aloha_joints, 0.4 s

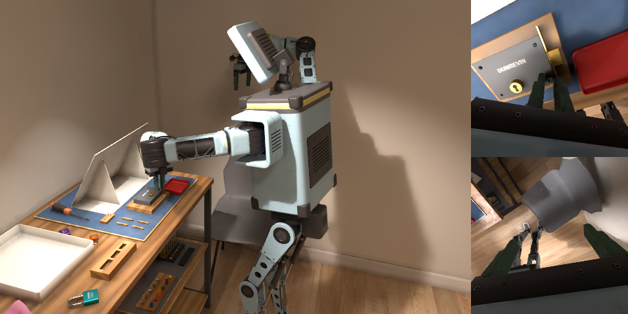R joints -15 137 32 92 131 -87 24, 436 -362 1260, 0 0 -100, 0 -100 0, 110. L joints 93 48 -100 100 -99 75 -145, 460 265 919, 2 1 -100, -32 -95 -1, 16. Torso joints 506. Base. Camera -604 1348 1728, 48 -78 -40, -84 -54 3
[1.620, 0.846, -1.750, 1.747, -1.731, 1.310, -2.533, 0.15, -0.257, 2.383, 0.561, 1.612, 2.287, -1.513, 0.427, 1.00, 0.506, 0.000, 0.000, 0.000]

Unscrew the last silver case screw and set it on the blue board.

[1.622, 0.844, -1.756, 1.744, -1.725, 1.307, -2.840, 0.00, -0.257, 2.383, 0.560, 1.611, 2.287, -1.512, 0.426, 1.00, 0.506, 0.000, 0.000, 0.000]
